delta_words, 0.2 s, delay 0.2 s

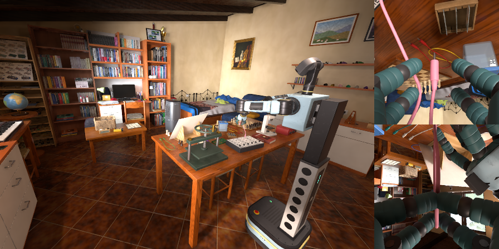R 632 352 1573, -85 50 17, -20 0 -98, 0, tips 19 -4 110, 19 6 109, -19 7 129, -19 -7 129. L 580 491 1564, 11 76 64, -98 -3 20, 29, tips 18 23 131, 19 -23 131, -19 -28 132, -19 24 131. Base. Camera 1457, 1 33 95, 100 -4 0

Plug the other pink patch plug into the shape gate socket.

R right 0t500514487i500480478m500496498r500504498 L right 7 up 1 away 29 tipaway 0 close 2t500499500i500501500m500507499r500497500 B500500500
